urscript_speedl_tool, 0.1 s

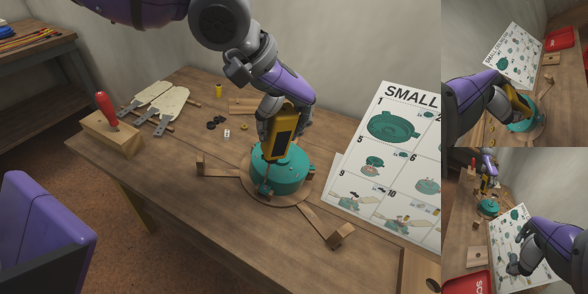R 478 169 55, 0 100 0, -34 0 94, 16, tips 17 25 106, 17 69 108, 6 44 74, -10 40 66. L 106 263 279, -1 100 0, -99 -1 -16, 36, tips 15 -19 124, 21 -70 125, 3 -71 125, -12 -67 122. Base. Head 32 47. Camera 491, 0 73 68, 100 0 0

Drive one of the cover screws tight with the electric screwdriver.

speedl(in_tool([0.000, 0.000, 0.000, 0.00, 0.00, 0.00]), a=5) # right
rq_move(212) # right
set_thumb([0.000, 0.000, 0.000]) # right
set_index([0.000, 0.000, 0.000]) # right
set_middle([0.000, 0.000, 0.000]) # right
set_ring([0.000, 0.000, 0.000]) # right
speedl(in_tool([-0.003, -0.001, -0.004, 0.00, -0.08, -1.13]), a=5) # left
rq_move(199) # left
set_thumb([0.000, 0.000, 0.000]) # left
set_index([0.000, 0.000, 0.000]) # left
set_middle([0.000, 0.000, 0.000]) # left
set_ring([0.000, 0.000, 0.000]) # left
set_base([0.000, 0.000, 0.00])
set_head([0.00, 0.00])
